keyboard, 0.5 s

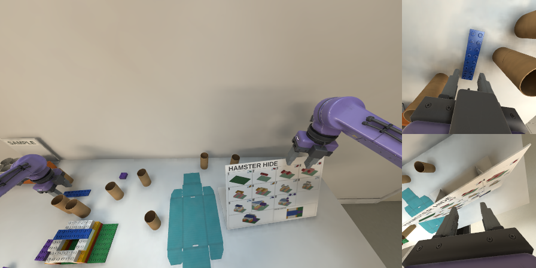R 346 410 298, 0 100 0, 97 0 -23, 51. L -674 673 319, 0 100 0, 9 0 -100, 45. Base. Camera 718, 0 68 74, 100 0 0

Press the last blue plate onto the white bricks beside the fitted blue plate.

L> f18 s1
